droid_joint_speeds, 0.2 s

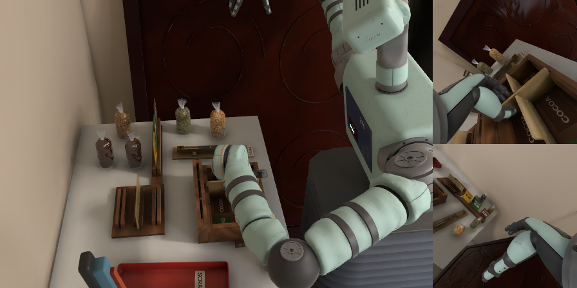R joints -35 94 97 120 146 -119 72, 335 -396 348, 0 0 -100, 100 0 0, 81, tips 13 -10 103, 18 89 104, 3 90 105. L joints 83 49 -68 113 97 -57 11, 449 -14 61, 3 -6 -100, -11 99 -6, 20, tips 13 -23 104, 18 -56 105, 3 -56 105. Torso joints 165. Base. Camera 545 837 923, -7 -76 -65, -100 9 0

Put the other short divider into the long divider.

[0.00, 0.00, 0.00, 0.00, 0.00, 0.00, 0.00, 0.00, 0.000, 0.000, 0.000, 0.000, 0.000, 0.000, 0.000, 0.000, 0.000, 0.34, 0.12, 0.09, 0.07, 0.21, -0.17, 0.41, 0.58, 0.000, 0.005, 0.000, 0.000, -0.010, 0.000, 0.000, -0.010, 0.000, 0.000, 0.000, 0.000, 0.00]
